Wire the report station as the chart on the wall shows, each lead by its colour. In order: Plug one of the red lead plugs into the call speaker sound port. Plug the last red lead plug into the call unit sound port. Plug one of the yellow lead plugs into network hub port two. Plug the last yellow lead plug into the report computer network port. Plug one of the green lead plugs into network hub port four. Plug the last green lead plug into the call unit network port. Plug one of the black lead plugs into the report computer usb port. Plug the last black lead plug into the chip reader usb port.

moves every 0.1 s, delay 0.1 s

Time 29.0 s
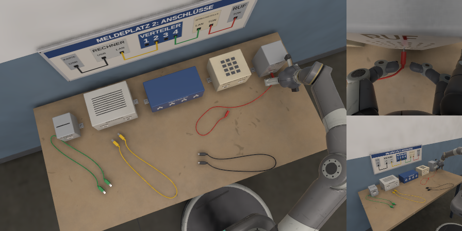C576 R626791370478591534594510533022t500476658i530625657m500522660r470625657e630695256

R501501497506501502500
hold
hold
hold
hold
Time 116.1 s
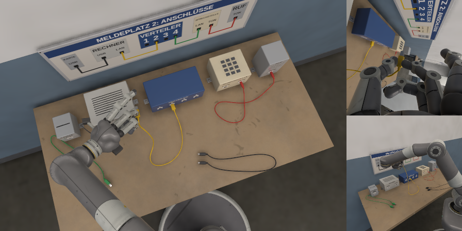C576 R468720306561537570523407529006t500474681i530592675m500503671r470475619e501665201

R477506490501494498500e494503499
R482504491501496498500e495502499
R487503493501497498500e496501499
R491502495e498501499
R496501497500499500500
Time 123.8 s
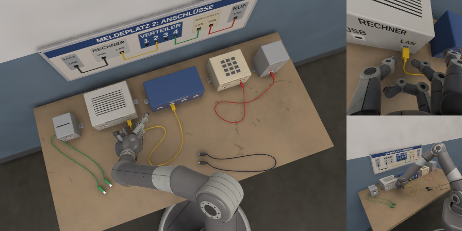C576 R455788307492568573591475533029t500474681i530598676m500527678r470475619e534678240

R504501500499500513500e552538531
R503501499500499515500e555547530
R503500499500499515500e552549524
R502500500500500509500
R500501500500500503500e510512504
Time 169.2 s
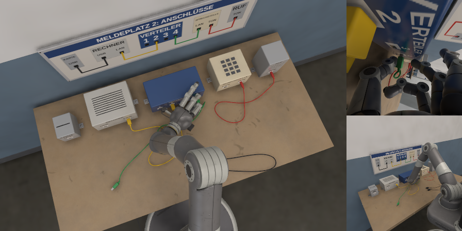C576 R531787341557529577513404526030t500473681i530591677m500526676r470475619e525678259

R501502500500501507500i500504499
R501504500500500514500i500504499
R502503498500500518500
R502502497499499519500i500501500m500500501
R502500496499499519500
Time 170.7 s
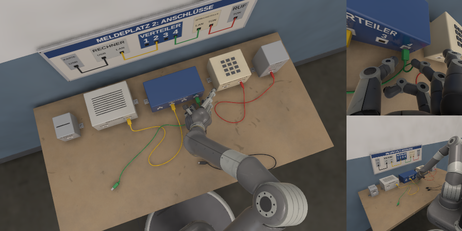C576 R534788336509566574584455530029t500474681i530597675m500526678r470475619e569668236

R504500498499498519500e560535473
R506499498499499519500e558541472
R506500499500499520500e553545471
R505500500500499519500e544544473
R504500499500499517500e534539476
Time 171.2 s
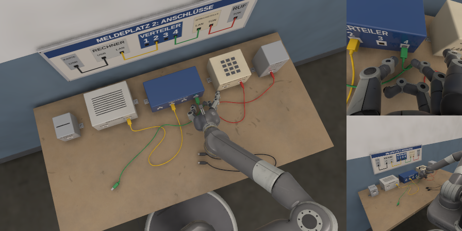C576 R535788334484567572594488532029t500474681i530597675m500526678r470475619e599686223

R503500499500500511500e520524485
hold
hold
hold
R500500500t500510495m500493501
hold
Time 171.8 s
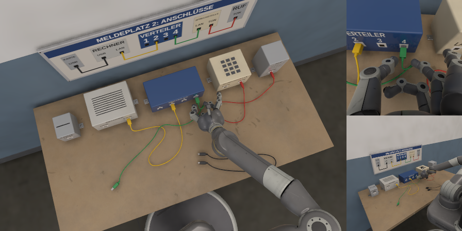C576 R536788334475565572595500532029t500474681i530597675m500526678r470475619e608696217

R499500500m500493501
Rm500492500
Rt500504497m500491499
Rt500505497m500491499
Rt500505497
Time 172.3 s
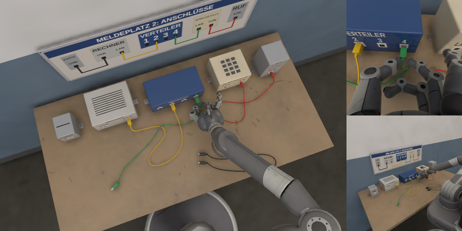C576 R536788334475565572595500532011t500483676i530597675m500517679r470475619e608697217

Rt500503498
Rt500501500
Rt500498502
Rt500496504
Rt500494504
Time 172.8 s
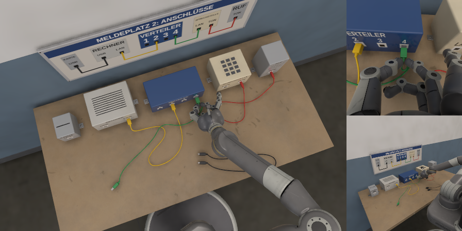C576 R536788334475565572595500532003t500485675i530597675m500512678r470475619e608697217

Rt500495504
Rt500498501
Rt500502499
R498501501t500503497e502505501
R498502503t500503498e503509502
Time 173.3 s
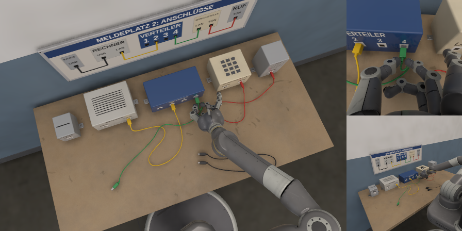C576 R536788334475565572595500532008t500480678i530597675m500511678r470475619e608697217

R499501504t500504496e503509502
R500501504t500504496e503508501
R500500505t500504496e501506503
R499501505t500504498m500498499e499502504
R498501506t500503500e498501505
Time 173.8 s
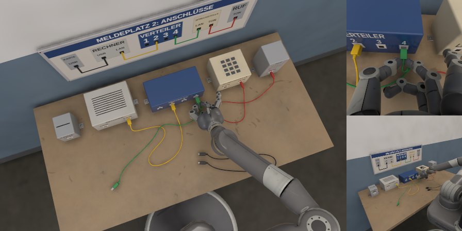C576 R536789336475565572595500532004t500483675i530597675m500511678r470475619e609700218

R498501507t500503502m500497499e498502506
R498500508t500502504m500496500
R498500509t500503504m500495500
R498501511
R498502511
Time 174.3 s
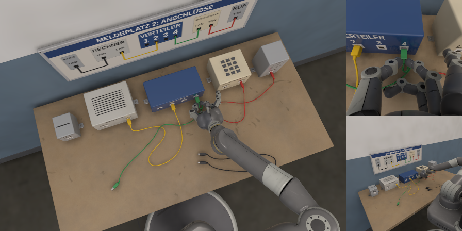C576 R535788337475565572595500532004t500484677i530597675m500512679r470475619e609700219

R499501510t500497497m500498498
Rt500491497m500497497
Rt500491497m500496497
Rt500492497m500496498
R497501506t500496500m500497500
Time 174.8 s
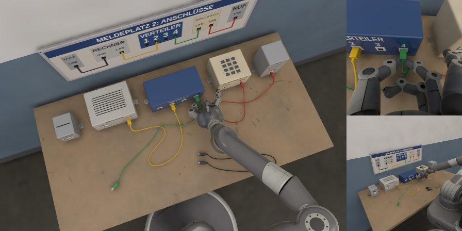C576 R535789338475565572595500532006t500481674i530597675m500510676r470475619e608700219

R498500500t500503501m500498502
R499499494
R501497491m500503503
R503494488m500503502
R505486486m500502501
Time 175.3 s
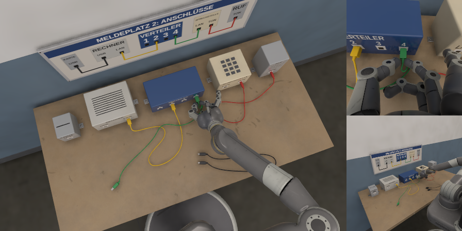C576 R535788337475565572595500532007t500479675i530597675m500510678r470475619e609700217

R505479486m500500499
R504478488m500499499e492472483
R503482490m500499499
R501490494
hold
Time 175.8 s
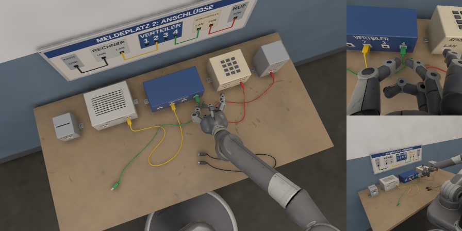C576 R538778329476565572595500532007t500481675i530597675m500511678r470475619e607689208

hold
hold
Rt500487501i500493503m500492496
Rt500482501i500496501
Rt500482501i500484506m500493496
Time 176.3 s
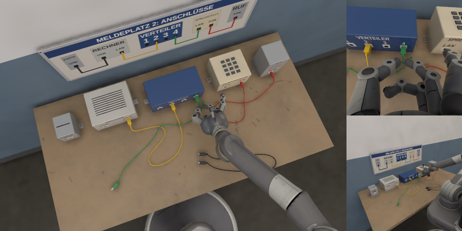C576 R538778329475565572595500532007t500479675i530596676m500509678r470475619e607688207

Rt500485500i500484506m500495496
Ri500484505m500496496
Ri500483504m500496496
Ri500483504m500497497
Ri500483503
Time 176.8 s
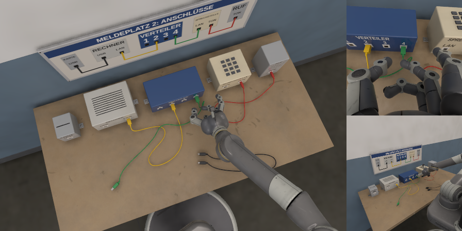C576 R538778329475565572595500532018t500459676i530577683m500500671r470475619e607688208

Ri500483502
Ri500487501
Ri500490500
Ri500493499
R498499499500499500500i500495499
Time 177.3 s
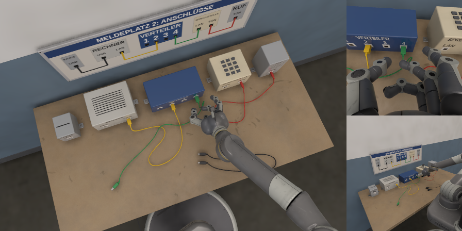C576 R538778329475565572595500532017t500457676i530553686m500498669r470475619e607689208

R494500496499495500500i500495499
R489501492498492499500i500495499
R483501488498488498500i500495499
R479502486497485498500i500495498
R481502487497487499500i500495498
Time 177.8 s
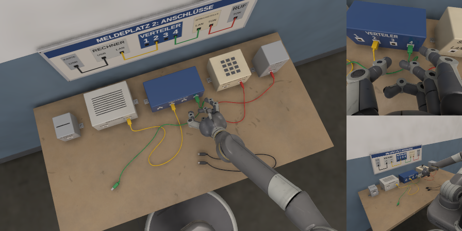C576 R533778325468567568590499543017t500457676i530543685m500498669r470475619e602681208

R484500490498489499500i500496498e444451515
R486501490498489499500i500495498e445459516
R484501489497488499500i500495498e452470514
R480502485496486499500i500495498e459478513
R476502483496483498500i500495498e465484513
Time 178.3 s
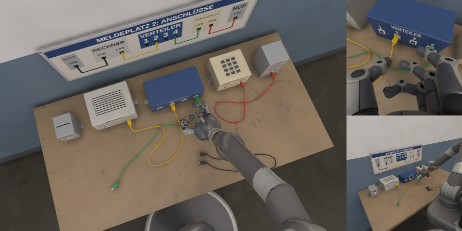C576 R524779319455570556578500563017t500458676i530535682m500498669r470475619e577660215

R473502483496481498500i500496498e473490512
R473502483496481498500i500496498e476494512
R474502482496482498500e477495512
R473502482495482498500i500499499e476496514
R473502483496481498500e478498514
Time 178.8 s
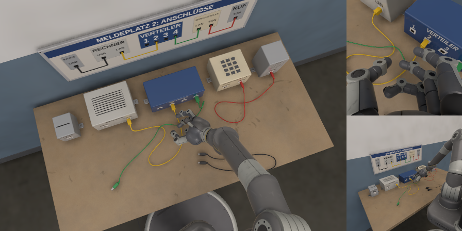C576 R511780310444574536556502583017t500458676i530529679m500498669r470475619e562654221

R473503483496481498500e477499514
R474503483496482498500e479500514
R473502483496482498500e478501515
R473502483496481498500e475501515
R472502483496481498500e475502515
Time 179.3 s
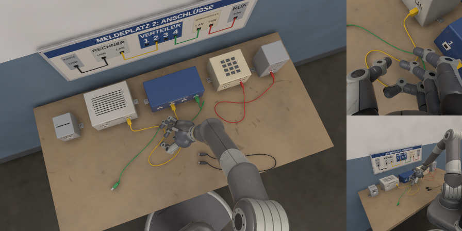C576 R495781298439579507521507598017t500458676i530529678m500498669r470475619e550654228

R472502483496482498500e477504514
R473502483496482498500e476505514
R473502483496482498500e474505514
R472502483496481498500e470505513
R472502483496481498500e466506512
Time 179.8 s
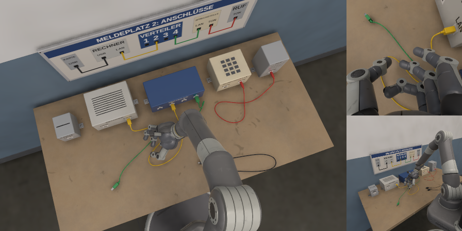C576 R480782288444580480486514598017t500458676i530529678m500498669r470475619e536655235

R471502483496482498500e464506510
R471502482496482498500e463507509
R471502482496482498500e462508507
R472503483496482498500e461510506
R472503483497481498500e460511504
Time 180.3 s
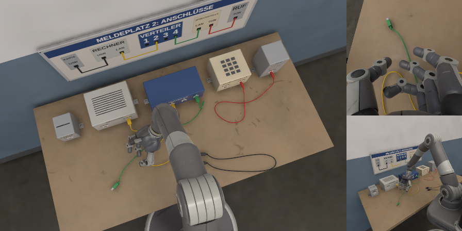C576 R465783278458580457454522586017t500458676i530529678m500498669r470475619e516659240

R471503482497481498500e459512501
R471502482496482498500e458513499
R471502482496482498500e457514498
R472503482496482498500e457515495
R473503482496483499500e458517492
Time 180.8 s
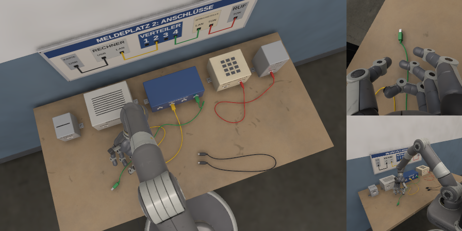C576 R451785268477578442431529566017t500458676i530529678m500498669r470475619e494666241

R475502484497484499500e461517491
R479502487497487499500e467515491
R485502490498491499500e476511493
R493501495499495499500e488506496
hold
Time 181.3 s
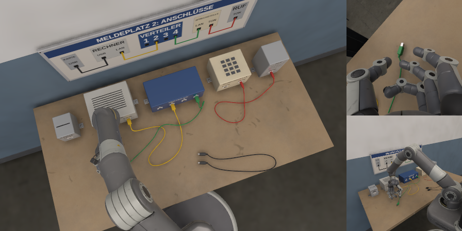C576 R438786259499574433415535540017t500458676i530529678m500498669r470475619e475674236

hold
hold
hold
R499508491500501500500
R498516482500502500500
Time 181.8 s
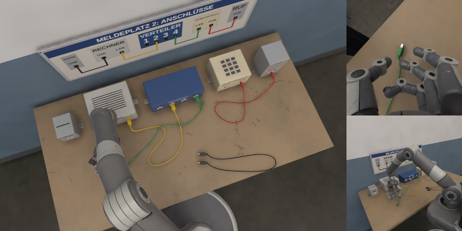C576 R438786259500574433415535539017t500458676i530529678m500498669r470475619e474674236

R497519477500502500500
R497519479500502500500
R499517487
R500513495
R500507499
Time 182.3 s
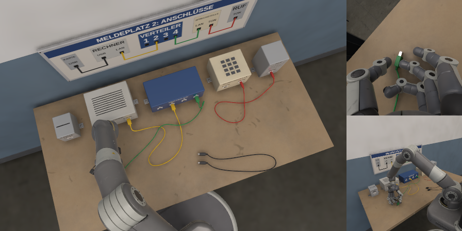C576 R436795249498574433416535541017t500458676i530529678m500498669r470475619e470675233

R500502500
hold
Ri500502501m500501500
Rt500511500i500503502
R500501500500500500500t500512503i500504502m500502501
Rt500512502i500505502m500503501
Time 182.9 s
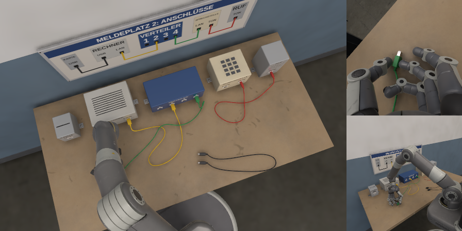C576 R436797249497574433416535542015t500459676i530528678m500497668r470475619e470676233

Rt500512502i500506502
Rt500513501i500507501m500502502
Rt500513501i500507501m500500502
Rt500516499i500507500m500498501
Ri500505500m500496500
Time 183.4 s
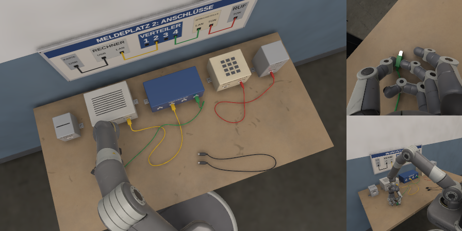C576 R437797249497574433416535541007t500470680i530530679m500500670r470475619e470676234

Ri500502499m500494498
hold
Ri500495500m500497498
Rm500495496
Ri500496500m500493495
R498501499i500499500m500490494
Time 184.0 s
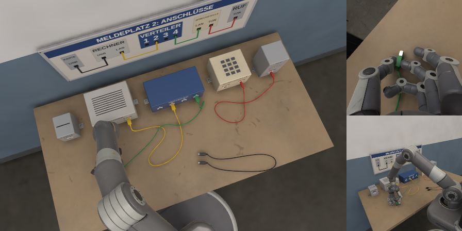C576 R437797249498574433416535541006t500471681i530529678m500501670r470475619e470676234

R499492498m500488493
R500482497m500488494
R502475495
R503475494
R502484496
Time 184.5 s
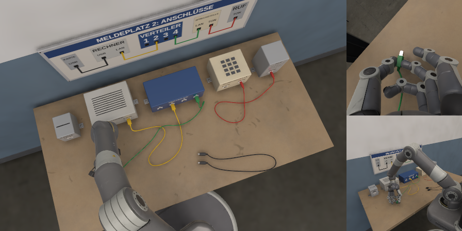C576 R437790247497574433416535542006t500473681i530528678m500502670r470475619e472671230

hold
hold
hold
hold
Ri500511500m500494498
Ri500516502m500491497
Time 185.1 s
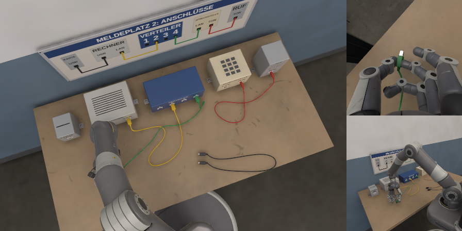C576 R437786246498574433416535542006t500473681i530528678m500502670r470475619e474668229

Ri500516502m500489496
Ri500516501m500488494
Ri500516500m500487493
Ri500516500m500487492
Ri500516499
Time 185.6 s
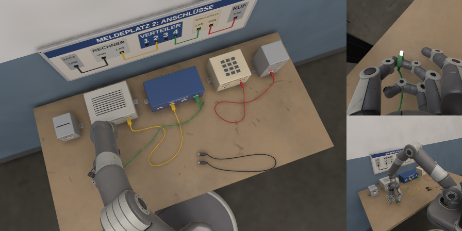C576 R437786247498574433416535541005t500473681i530551680m500502671r470475619e474669229

Ri500516498
Ri500516498m500487492
Ri500512498
hold
hold
